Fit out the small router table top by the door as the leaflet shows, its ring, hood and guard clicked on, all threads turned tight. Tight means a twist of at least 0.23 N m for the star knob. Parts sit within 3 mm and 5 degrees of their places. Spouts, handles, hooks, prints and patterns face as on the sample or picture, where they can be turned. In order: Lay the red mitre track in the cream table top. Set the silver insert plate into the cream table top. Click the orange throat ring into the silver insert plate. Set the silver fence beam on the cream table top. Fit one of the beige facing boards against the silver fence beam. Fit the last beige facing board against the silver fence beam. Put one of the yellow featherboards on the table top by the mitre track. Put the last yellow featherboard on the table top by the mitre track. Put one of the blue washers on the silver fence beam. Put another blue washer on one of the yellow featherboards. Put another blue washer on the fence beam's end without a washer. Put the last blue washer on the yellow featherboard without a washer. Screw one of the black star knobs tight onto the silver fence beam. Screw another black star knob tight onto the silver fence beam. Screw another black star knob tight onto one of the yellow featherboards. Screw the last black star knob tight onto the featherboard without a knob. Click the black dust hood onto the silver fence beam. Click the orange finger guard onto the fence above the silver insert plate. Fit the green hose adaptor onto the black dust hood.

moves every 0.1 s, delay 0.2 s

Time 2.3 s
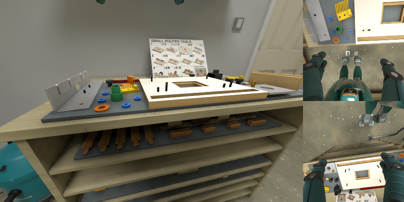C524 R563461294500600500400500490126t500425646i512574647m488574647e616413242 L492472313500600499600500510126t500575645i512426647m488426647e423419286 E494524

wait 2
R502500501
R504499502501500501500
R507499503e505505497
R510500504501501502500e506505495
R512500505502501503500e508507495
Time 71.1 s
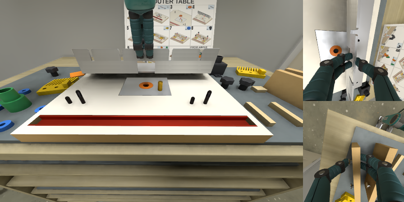C537 R608530294500600501406500465019t500483645i512519647m488519646e636440231 L495515322502593538501462593001t500509645i512491646m488491646e419466298 E500538

L500499500
L500503500
L500508500
L500509500
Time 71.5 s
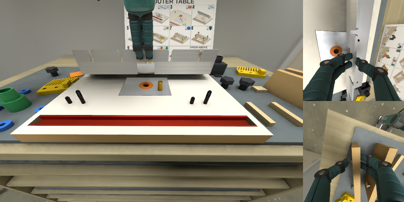C537 R608530294500600501406500465019t500483645i512519647m488519646e636440231 L495516322502593538501462593001t500509645i512491646m488491646e419466298 E500538

L500507500
L500504500
hold
L500503500500500500500
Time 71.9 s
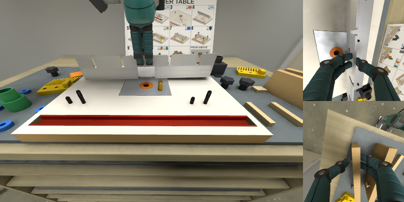C537 R608529294500600501406500465019t500483645i512519647m488519646e636440232 L495519322503593538501462593000t500508644i512491646m488491646e419469298 E500538

hold
hold
L500502501
hold
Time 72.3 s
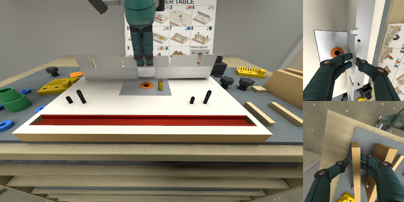C539 R607533297500600501407500462019t500483645i512519647m488519646e636443235 L493523321502593538498462593000t500508644i512491646m488491646e417472296 E500538

hold
L500505501t500486493i500511496m500512495
Lt500499500i500501500m500501500
L500504501t500502500i500499500m500499500
Lt500502500i500497500m500497500
Lt500503499i500496500m500496500
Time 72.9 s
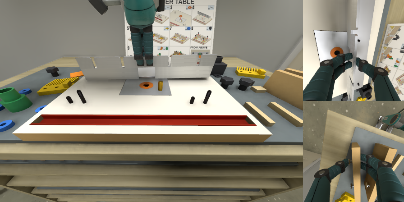C539 R607532297500600501407500462019t500483645i512519647m488519646e636443235 L493523322502592538498462592001t500509645i512491646m488491646e418472296 E500538

Lt500505499i500493500m500493500
Lt500506500i500493500m500493500
Li500496501m500496501
Lt500502501
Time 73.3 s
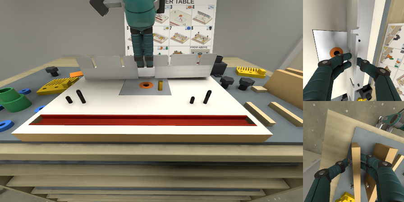C537 R608530294500600501406500465019t500483645i512519647m488519646e636440232 L495520322503592538501462592009t500513644i512487646m488487646e419469298 E500538

Lt500501501
Rt500529485i500474488 L500500500501500500500
L500500500505500500500e500496500
L500500499506500500500t500495500i500506500m500506500
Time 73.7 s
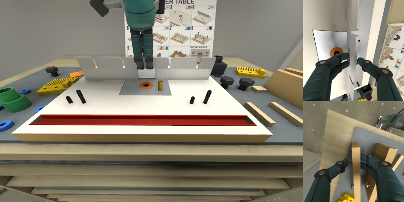C537 R608530294500600501406500465019t500483645i512519647m488519646e636440232 L495521322503592538501462592018t500518645i512483647m488483647e419470298 E500538

hold
L500500500t500495500i500506500m500506500
Lt500495500i500506499m500507499
Lt500495500i500506499m500506499
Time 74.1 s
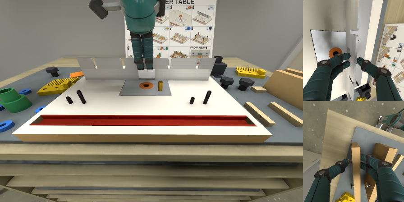C537 R608530294500600501406500465019t500483645i512519647m488519646e636440232 L495521322503590543501457590011t500515645i512486647m488486647e419469298 E500538

Lt500499500i500503500m500502500
Lt500489495i500509496m500509496
Lt500478488i500517492m500518491
Lt500470481i500524487m500525486
Lt500472482
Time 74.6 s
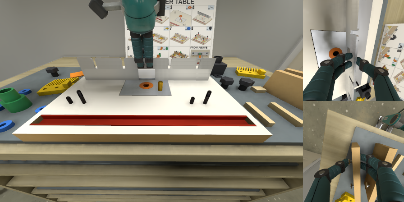C537 R608530294500600501406500465019t500483645i512519647m488519646e636440232 L495521322503590543501457590003t500511646i512490647m488490647e419469298 E500538

Lt500472482i500523488
hold
hold
hold
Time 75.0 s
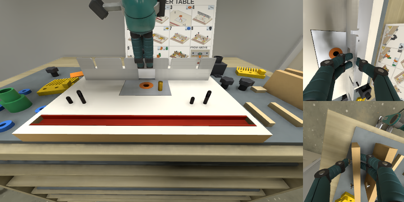C537 R608530294500600501406500465019t500483645i512519646m488519646e636440232 L495521322503590543501457590001t500509645i512491646m488491646e419469298 E500538

hold
L500498501
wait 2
L500494501
L500489501
L501482501500500501500
L501478501498500502500
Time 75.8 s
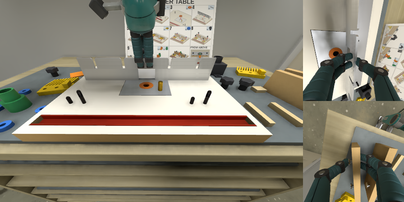C537 R608530294500600501406500465019t500483645i512519647m488519646e636440232 L495520322503591542501458591001t500509645i512491646m488491646e419469298 E500538

L501478501498500502500
L501484500498500501500
L501491500
hold
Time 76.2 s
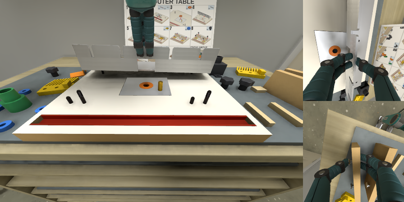C537 R608530294500600501406500465019t500483645i512519646m488519646e636440231 L495513322501592540501460592001t500509645i512492646m488491646e420464299 E500538

hold
hold
hold
hold
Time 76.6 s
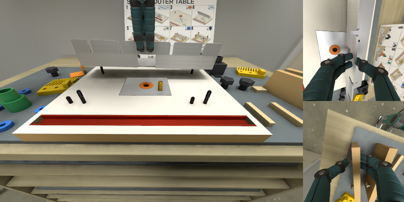C537 R608530294500600501406500465019t500483645i512519647m488519646e636440231 L495511323500592538501462592001t500509645i512491646m488491646e421463299 E500538

hold
hold
hold
L499499499
